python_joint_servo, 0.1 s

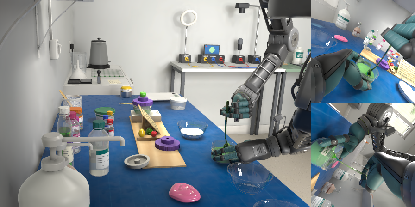R joints -44 27 -26 109 141 -38 127, 221 -36 152, 92 39 -4, -38 92 7, 0, tips 18 39 105, 20 50 107, 7 45 63, -10 43 56. L joints 24 16 -126 84 -55 -89 -165, 209 -31 25, 49 -74 -46, -84 -54 -2, 71, tips 15 -6 124, 24 -91 125, 6 -91 125, -10 -43 56. Torso joints 495. Base. Camera 584 889 433, -15 -96 -25, -99 14 3
right.servo_j([-0.763, 0.465, -0.458, 1.900, 2.455, -0.664, 2.215])
right.gripper.move(0.000)
right.move_thumb(0.018, 0.039, 0.105)
right.move_index(0.020, 0.050, 0.107)
right.move_middle(0.007, 0.045, 0.063)
right.move_ring(-0.010, 0.043, 0.056)
left.servo_j([0.412, 0.285, -2.193, 1.475, -0.953, -1.545, -2.872])
left.gripper.move(0.071)
left.move_thumb(0.015, -0.006, 0.124)
left.move_index(0.024, -0.091, 0.125)
left.move_middle(0.006, -0.091, 0.125)
left.move_ring(-0.010, -0.043, 0.056)
torso.move(0.495)
base.move(0.000, 0.000, 0.000)

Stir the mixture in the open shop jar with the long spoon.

right.servo_j([-0.720, 0.440, -0.497, 1.889, 2.433, -0.627, 2.230])
right.move_thumb(0.020, 0.054, 0.096)
right.move_index(0.023, 0.037, 0.098)
left.servo_j([0.413, 0.287, -2.193, 1.476, -0.953, -1.545, -2.872])
left.gripper.move(0.056)
left.move_thumb(0.017, -0.040, 0.119)
left.move_index(0.023, -0.074, 0.125)
left.move_middle(0.006, -0.076, 0.123)
